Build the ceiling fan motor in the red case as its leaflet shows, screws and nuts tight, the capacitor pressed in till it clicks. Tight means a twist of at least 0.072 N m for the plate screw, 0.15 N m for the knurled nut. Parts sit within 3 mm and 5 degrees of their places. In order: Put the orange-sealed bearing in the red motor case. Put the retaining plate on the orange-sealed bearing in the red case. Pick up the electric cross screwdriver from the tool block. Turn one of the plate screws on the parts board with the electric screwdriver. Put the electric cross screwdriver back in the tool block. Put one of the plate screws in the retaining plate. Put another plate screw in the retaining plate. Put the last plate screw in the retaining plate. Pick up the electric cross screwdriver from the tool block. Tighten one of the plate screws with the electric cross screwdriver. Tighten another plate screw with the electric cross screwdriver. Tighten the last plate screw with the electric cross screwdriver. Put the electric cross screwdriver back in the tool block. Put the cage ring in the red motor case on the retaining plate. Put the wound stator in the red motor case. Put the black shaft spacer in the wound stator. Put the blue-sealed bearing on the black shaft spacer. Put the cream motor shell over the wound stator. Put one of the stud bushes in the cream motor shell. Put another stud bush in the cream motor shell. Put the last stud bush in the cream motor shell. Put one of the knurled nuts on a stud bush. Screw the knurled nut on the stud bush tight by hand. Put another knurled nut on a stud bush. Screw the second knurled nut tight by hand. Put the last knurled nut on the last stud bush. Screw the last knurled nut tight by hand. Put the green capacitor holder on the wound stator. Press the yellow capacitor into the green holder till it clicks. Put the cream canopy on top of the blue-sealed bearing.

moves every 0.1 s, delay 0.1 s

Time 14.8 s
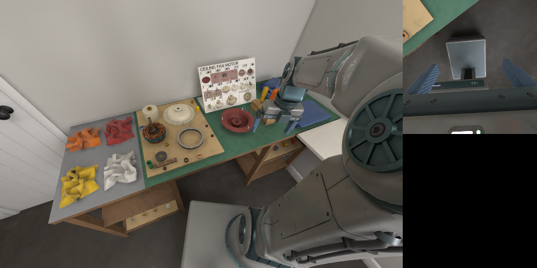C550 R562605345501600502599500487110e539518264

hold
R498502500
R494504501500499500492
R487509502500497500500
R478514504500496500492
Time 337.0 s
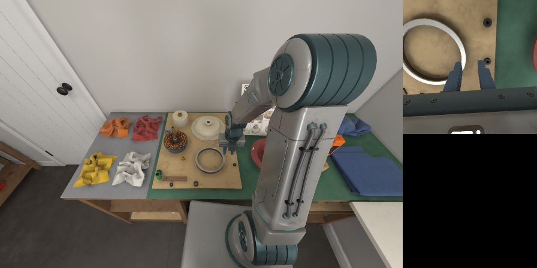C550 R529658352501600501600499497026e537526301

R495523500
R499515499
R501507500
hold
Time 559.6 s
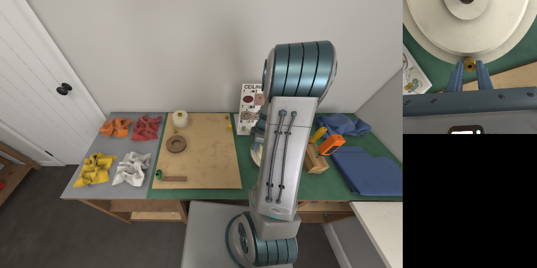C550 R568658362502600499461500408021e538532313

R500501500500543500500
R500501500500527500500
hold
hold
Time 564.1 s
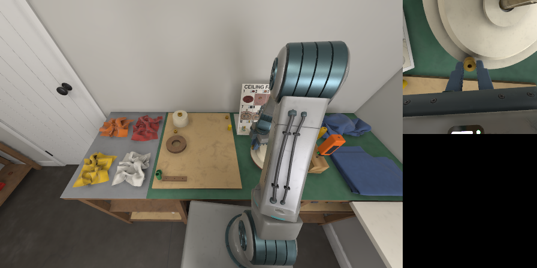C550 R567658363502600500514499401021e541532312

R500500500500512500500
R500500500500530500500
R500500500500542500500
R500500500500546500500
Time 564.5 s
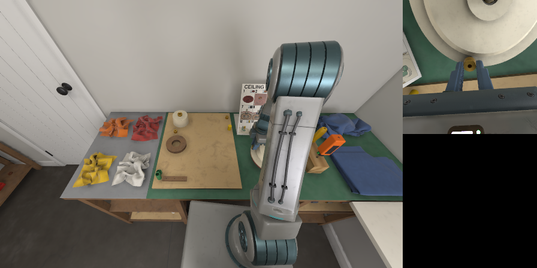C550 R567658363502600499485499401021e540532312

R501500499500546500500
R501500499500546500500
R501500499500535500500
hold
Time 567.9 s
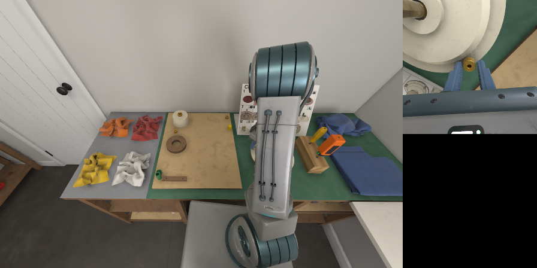C550 R567658362501600498423499436026e533534315

R500499500500458500496
R500500500500455500500
R500500500500455500500
R500500500500455500500
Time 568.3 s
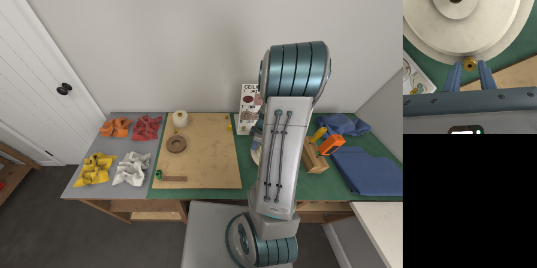C550 R567658363502600499466499406028e537533313

R500499500500466500500
R500500500500484500500
R500500500500497500503
R500500500500500500496
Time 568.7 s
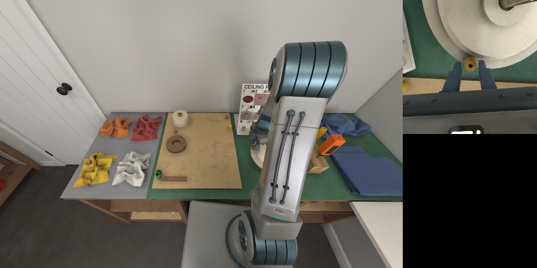C550 R567658363502600500513500401028e541532312

R500500500500500500496
R500500500500500500496
R500500500500501500496
R500500500500501500496
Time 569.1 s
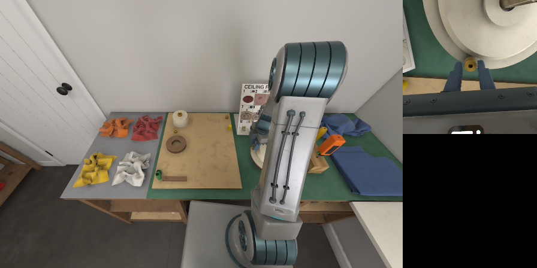C550 R567658363502600500513499401022e541532312

R500500501
hold
R500500501500511500496
R500500501500529500500
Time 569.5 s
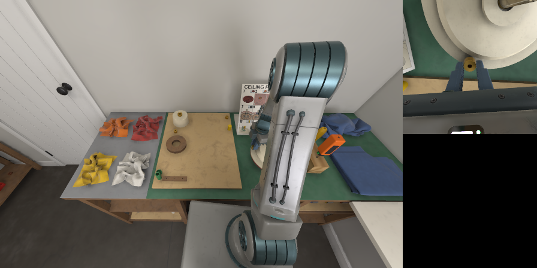C550 R567658363502600499510499401021e541532312

R501500501501542500500
R501500500501545500500
R500500500500545500500e490502504
R500500500500545500500
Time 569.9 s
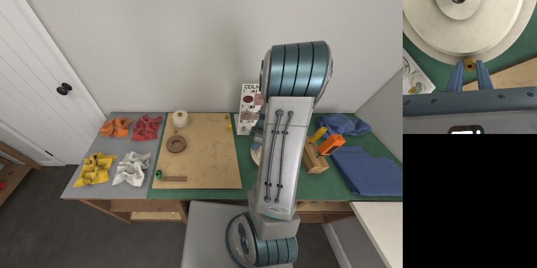C550 R567658362501600499453500412021e537533313

R500500500500534500500
R500500500500516500500
hold
hold
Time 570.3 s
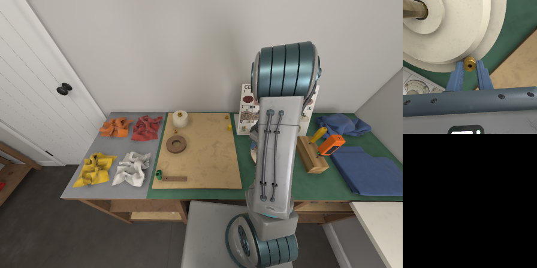C550 R567658362501600498423500436021e533534315

R500500499500500500515
R500500499500500500505
R500500500500500500496
hold
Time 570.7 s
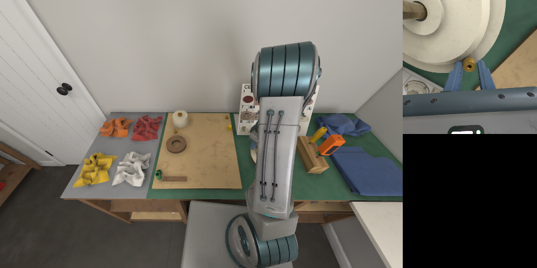C550 R567658362501600498423500436026e533534315

R500500500500496500500
R500500500500480500500
R500500500500464500500
R501500500500456500500
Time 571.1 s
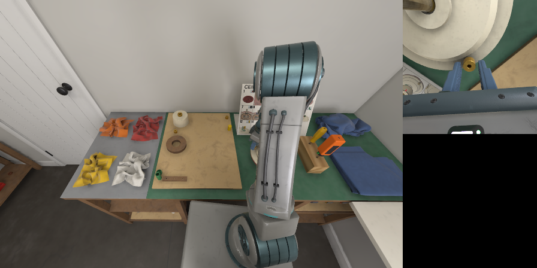C550 R567658362501600498437499422028e534534314

R501500499500455500503
R500500499500455500500
R500500500500460500496
R500500500500476500500
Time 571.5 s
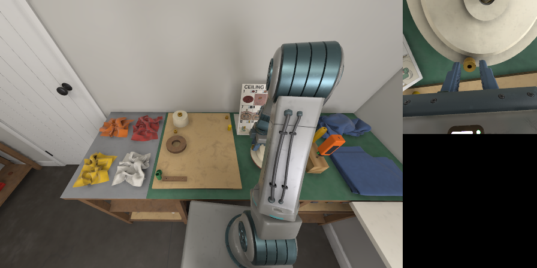C550 R567658363502600500498500400031e540532313

hold
R500500500500499500500
R500500500500500500496
hold
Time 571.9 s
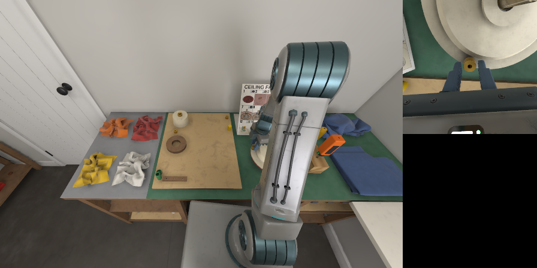C550 R567658363502600500512500401023e542532312

R500500500500500500496
hold
R500500500500500500496
hold
R500500500500504500500
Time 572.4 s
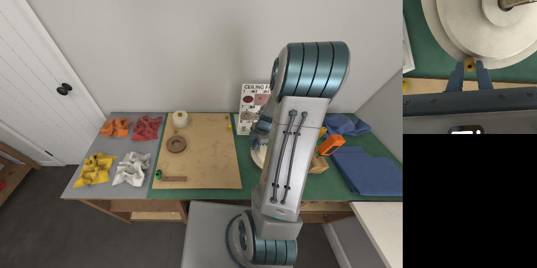C550 R567658363502600500512500401021e542532312

R500500500500520500500
R500500500500537500500
R500500500500544500500
R500500500500545500500
